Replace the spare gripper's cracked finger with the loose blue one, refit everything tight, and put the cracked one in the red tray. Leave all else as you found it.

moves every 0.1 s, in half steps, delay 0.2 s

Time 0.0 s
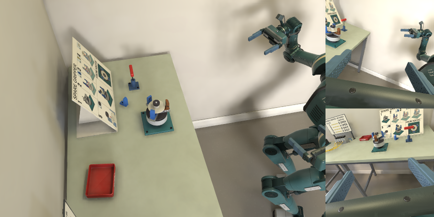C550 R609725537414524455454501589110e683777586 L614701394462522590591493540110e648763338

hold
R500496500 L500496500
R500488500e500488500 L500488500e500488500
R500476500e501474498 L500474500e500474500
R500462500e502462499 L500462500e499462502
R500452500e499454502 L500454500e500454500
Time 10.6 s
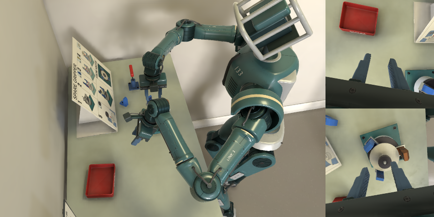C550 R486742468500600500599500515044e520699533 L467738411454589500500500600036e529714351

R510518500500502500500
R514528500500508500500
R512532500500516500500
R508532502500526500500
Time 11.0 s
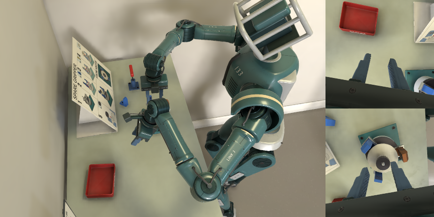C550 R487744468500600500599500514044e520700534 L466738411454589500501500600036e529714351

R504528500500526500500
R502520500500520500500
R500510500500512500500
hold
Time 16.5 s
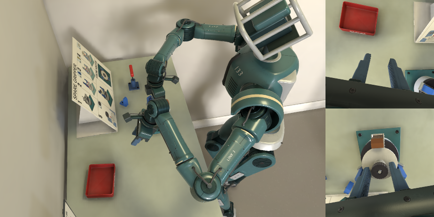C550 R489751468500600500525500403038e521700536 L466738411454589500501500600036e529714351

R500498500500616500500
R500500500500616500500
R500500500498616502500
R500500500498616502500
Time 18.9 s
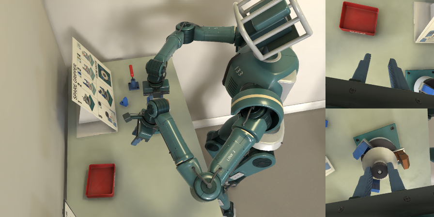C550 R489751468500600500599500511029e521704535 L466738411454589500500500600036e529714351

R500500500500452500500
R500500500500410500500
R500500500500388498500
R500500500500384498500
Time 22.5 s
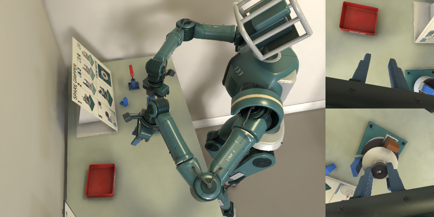C550 R489751468500600500578500438029e521700536 L466738411454589500501500600036e529714351

hold
R500502502500500500500
R500502500500526500500
R500502500500570500500
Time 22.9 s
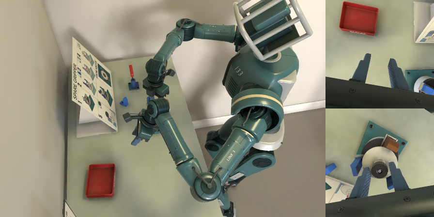C550 R489750468500600500578500438038e521700535 L466738411454589500500500600036e529714351

R500500500500604500500
R500500500500616500500
R500500500500618502500e500506504
R500500500500618502500
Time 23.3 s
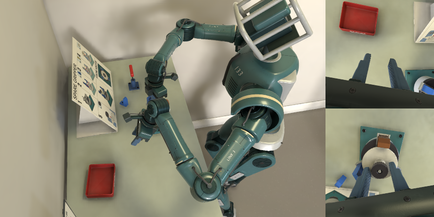C550 R489751468500600500545500411038e521700535 L466738411454589500501500600036e529714351

R500500500498618500500
R500500500498620500500
R500500500500618500500
R500500500500618502500
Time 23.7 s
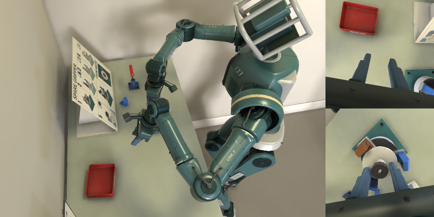C550 R489751468500600500462500408038e521701536 L466738411454589500500500600036e529715351

R500500500500618502500
R500500500500618500500
R500500500500618500500
R500500500500618502500
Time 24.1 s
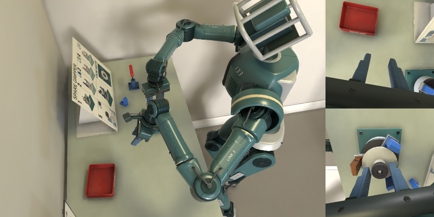C550 R489751468500600500405500468038e521701536 L466738411454589500500500600036e529715351

R500500500500616502500
R500500500498618500500e500510500
R500500500498618500500
R500500500500618500500
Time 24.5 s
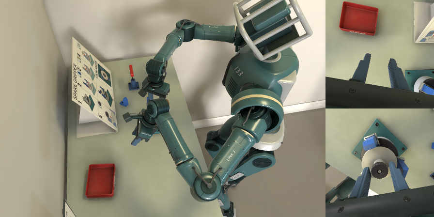C550 R489751468500600500414500551038e521701535 L466738411454589500501500600036e529715351

R500500500500616502500
R500500500500618502500 L500500500
R500500500500618500500
R500500500500618500500
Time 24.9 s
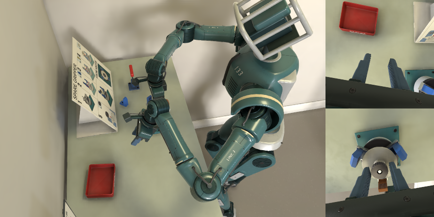C550 R489751468500600500482500598038e521702535 L466738411454589500501500600036e529714351

R500500500500592500479
R500500500500546500500
R500500500500514500500
hold
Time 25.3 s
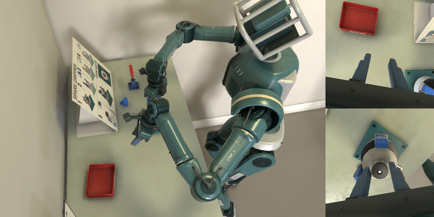C550 R489751468500600500558500582032e521703535 L466738411454589500500500600036e529714351

R500500500500474500500
R500500500500428500500
R500500500500394500500
R500500500500384498500
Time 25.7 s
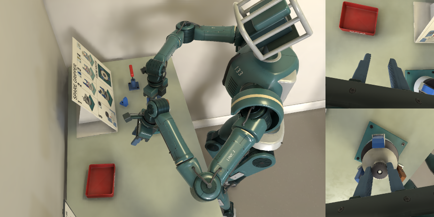C550 R489751468500600500557500582029e521703535 L466738411454589500501500600036e529714351

R500500500502382498500
R500500500502382500500
R500500500502382500500
R500500500502382500500
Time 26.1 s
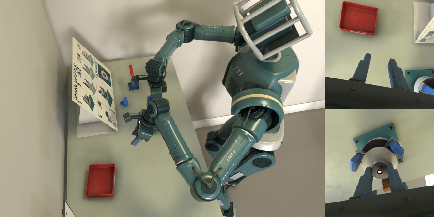C550 R489751468500600500481500598029e521702535 L466738411454589500501500600036e529714351

R500500502502382500500
R500500502502382500500
R500500502502382500500
R500500502502382500500
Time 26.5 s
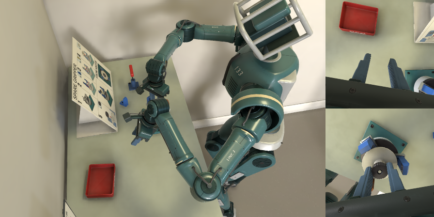C550 R489751468500600499413500550029e521701536 L466738411454589500501500600036e529714351

R500500502502384500500
R500500502502382500500
R500500502502382500500
R500500502502382500500
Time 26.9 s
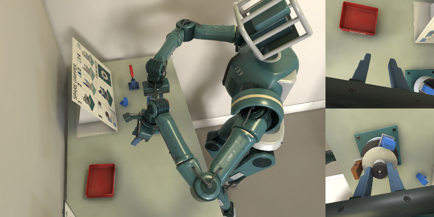C550 R489751468500600499406500467029e521701536 L466738411454589500501500600036e529714351

R500498502502382500500
R498498500502382500500
R498498500502382500500
R498498500502382502500
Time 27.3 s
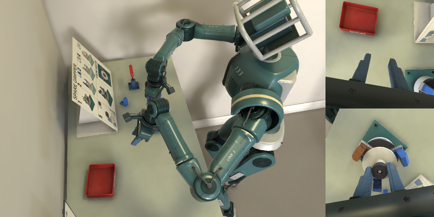C550 R489751468500600499463499407029e521700536 L466738411454589500500500600036e529714351

R498498500502382502500
R498498500502382502500
R498498500502408502500
R498498500502454502500
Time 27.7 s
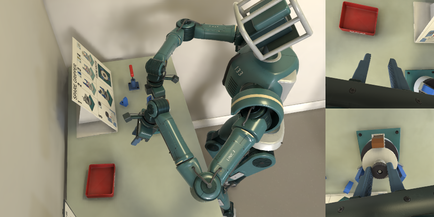C550 R489751468501600499546499411029e521700536 L466738411454589500501500600036e529714351

hold
R500500500500498502500
hold
hold
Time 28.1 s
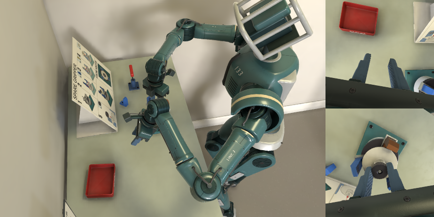C550 R489750468501600500578499438029e521700536 L466738411454589500501500600036e529714351

R498500500502500502510
R498500500502500502509
hold
hold
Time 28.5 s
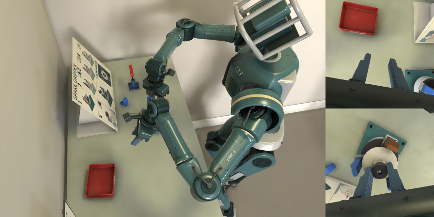C550 R489750468501600500579499438029e521700536 L466738411454589500501500600036e529714351

R502500500500526500500
R502500500498572500500
R500500500498606500500
R500500500500618500500
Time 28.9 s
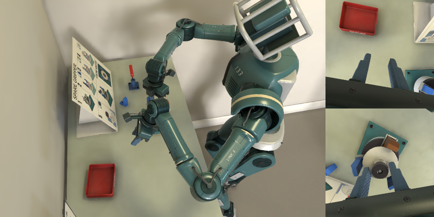C550 R489750468500600500574500433038e521699535 L466738411454589500501500600036e529714351

R500500500500618500500e498506498
R500500500500616502500
R500500500500618502500
R500498500500618500500
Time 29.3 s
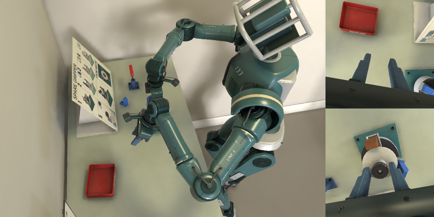C550 R489750468500600500503500400038e521700536 L466738411454589500500500600036e529714351

R500500500498618500500
R500500500498618502500
R500500500500618502500
R500500500500618500500
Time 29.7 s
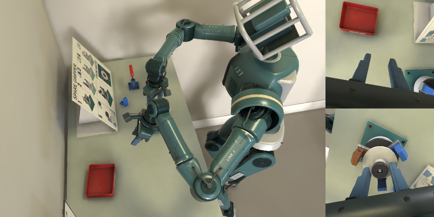C550 R489750468500600500427500432038e521700536 L466738411454589500500500600036e529715351

R500500498498618500500
R500500500498618500500
R500500500500618500500
R500500500500618500500
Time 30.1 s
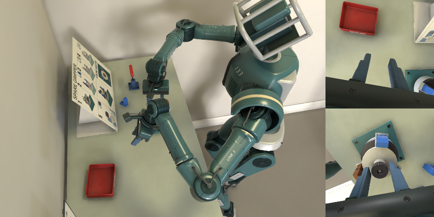C550 R489750468500600500401500511038e521701536 L466738411454589500501500600036e529715351

R500500500500618502500e500506500
R500500500500616502500
R500500500500618500500
R500500500500618500500
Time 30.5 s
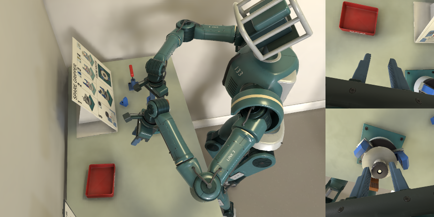C550 R489750468500600500443500582038e521701536 L466738411454589500500500600036e529715351

R500500500500618500500
R500500500500618500500
R500500500500592500479
R500500500500546500500
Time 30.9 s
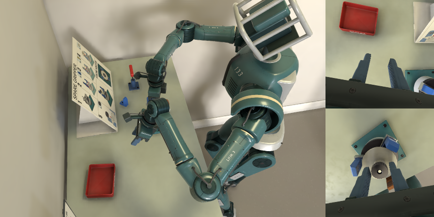C550 R489750468500600500525500597038e521702535 L466738411454589500500500600036e529715351

hold
hold
R500500500500474500500
R500500500500428500500
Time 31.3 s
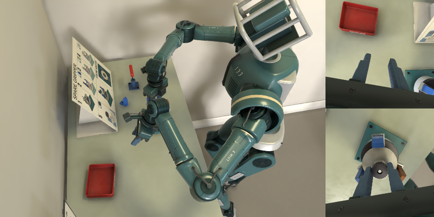C550 R489750468500600500563500578029e521702535 L466738411454589500501500600036e529715351

R500500500500394500500
R500500500500384500500
R500500500500384500500
R500500500502382500500
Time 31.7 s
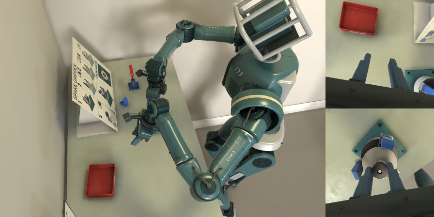C550 R489750468500600500523500597029e521702535 L466738411454589500501500600036e529715351

R500500500502382500500
R500500500502380500500
R500500500502382500500
R500500502502382500500
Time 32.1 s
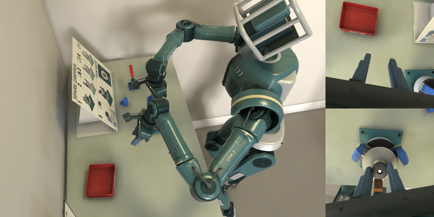C550 R489750468500600500442500582029e521701536 L466738411454589500501500600036e529715351

R500500502502382500500
R500500502502382500500
R500500500502382500500
R500500500502382500500
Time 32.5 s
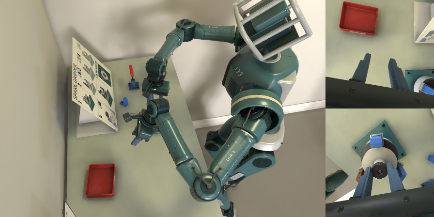C550 R489750468500600499400500509029e521701536 L466738411454589500500500600036e529715351

R500500500502382500500
R500500502502382500500
R500500500502382500500
R500500500500382500500
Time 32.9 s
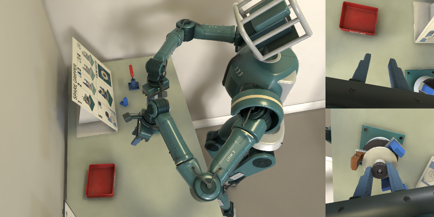C550 R489750468500600499428500431029e521700536 L466738411454589500501500600036e529715351

R500500500500382500500
R500500500500384500500
R500500500502382500500
R500500500502382500500
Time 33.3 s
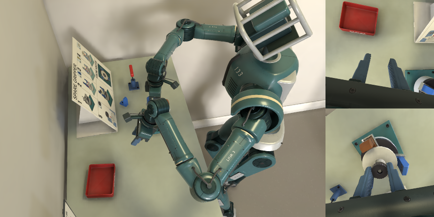C550 R489750468500600500505500400029e521700536 L466738411454589500501500600036e529715351

R500496500502408500500
R500492500500452498500
R500492500
hold
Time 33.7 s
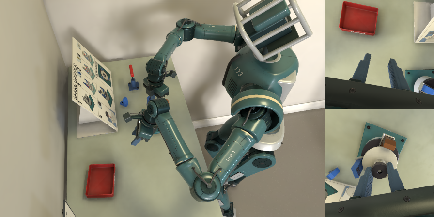C550 R489750468500600500574500433029e521700536 L466738411454589500500500600036e529715351

hold
hold
R500494500
R500488500
R500476500
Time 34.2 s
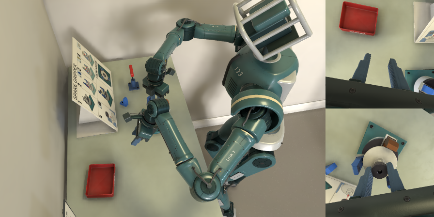C550 R489749468501600500578500438029e521699535 L466738411454589500500500600036e529715351

R500466500
R500458504500502500500
R498458512500508500500
R495470538500526500500
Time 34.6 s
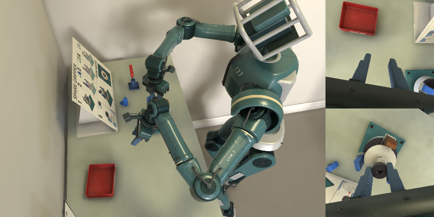C550 R489745468500600500578500438029e521697535 L466738411454589500500500600036e529715351

R491486566500544500500
R487500592500562500500
R486512606500572500500
R488532604500578500500
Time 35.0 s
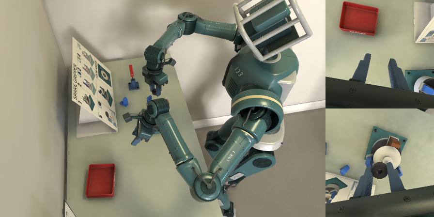C550 R488738475500600500566500425029e522694541 L466738411454589500501500600036e529715351

R489550590502578500500
R491574572502576500500
R491590558500576500500
R493600550500574500500
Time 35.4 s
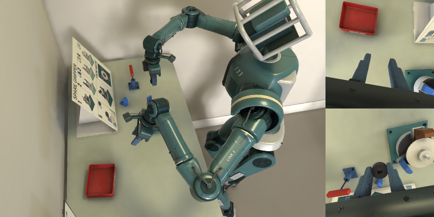C550 R485744496500600500517500401029e528697557 L466738411454589500501500600036e529715351

R495598542500570500500
R496590532502556502500
R498580522502540502500
R498566510500520502500
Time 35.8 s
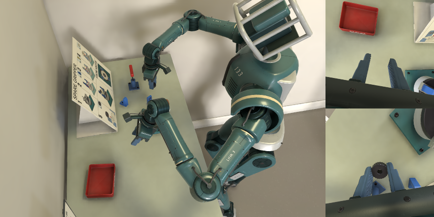C550 R483764507501600500464500407029e532707564 L466738411454589500501500600036e529715351

R500556504500508500500
R500542500
R500532500
R500520500
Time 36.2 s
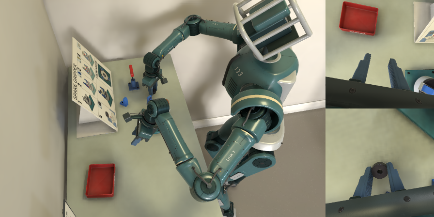C550 R483779510500600501447501415029e533714565 L466738411454589500500500600036e529715351

R500510498
R500504498
hold
hold
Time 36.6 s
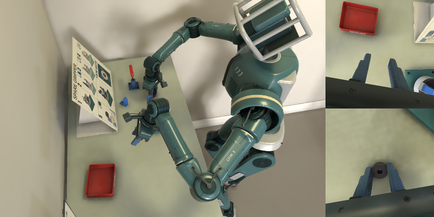C550 R483784510500600501447501415029e533716564 L467738411454589500501500600036e529715351

R500500500
hold
hold
hold
R500500500500500500515
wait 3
